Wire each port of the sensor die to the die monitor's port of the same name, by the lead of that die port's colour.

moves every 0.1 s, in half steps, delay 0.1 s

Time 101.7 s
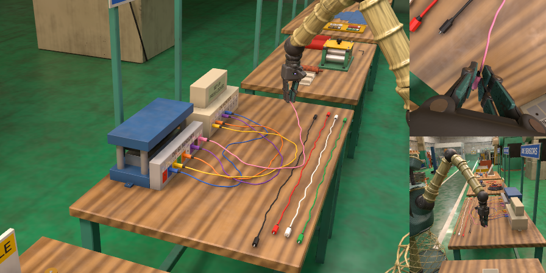C525 R593695779501600500404501472014e632560694

R407498452499446503500
R411496450498446501500
R411496450501446502500
R407498452501446502500e484512502
R408500453498448501500
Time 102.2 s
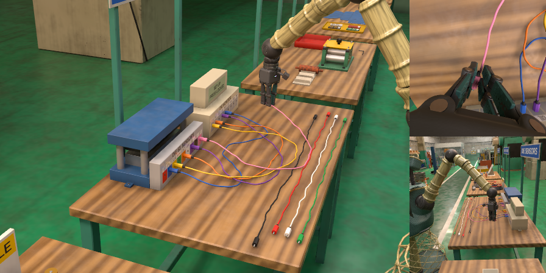C525 R568694765501600501431501427014e630562693

R410508463498454501500
R411522482501464502500
R425528496501478502500
R450526505
R475516508
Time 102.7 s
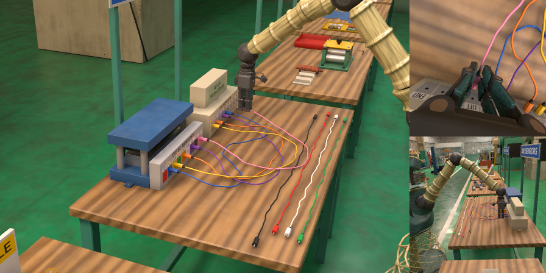C525 R543698757501600500464501407014e621570697

hold
hold
hold
hold
hold
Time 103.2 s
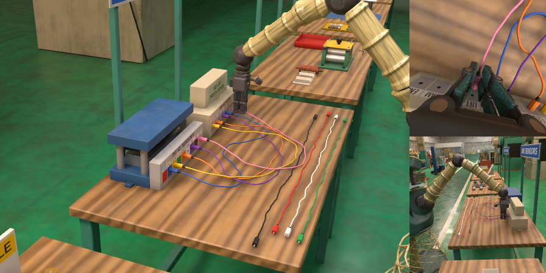C525 R540700758500600500464500407014e618572699

R493498499
R485498500
R482498503
R483498505
R483498507
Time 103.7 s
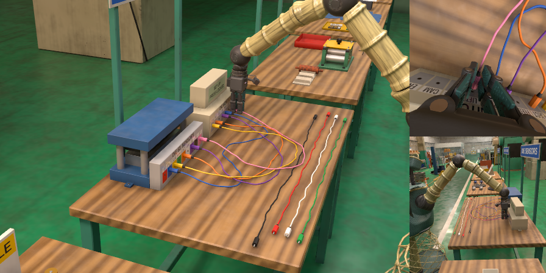C525 R537700759500600500464500407014e617574699

R483498507
R481498508
R481500508
R485500506502500504500
R489498505
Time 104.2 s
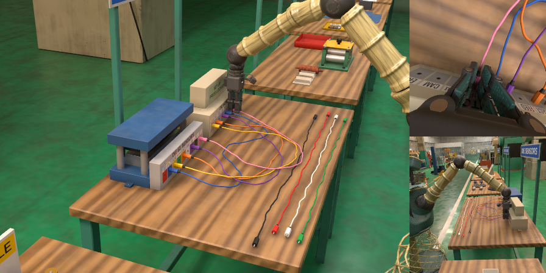C525 R535700760501600500464500407014e615576700

R494498502
R500498500
R502498499
hold
R501498497
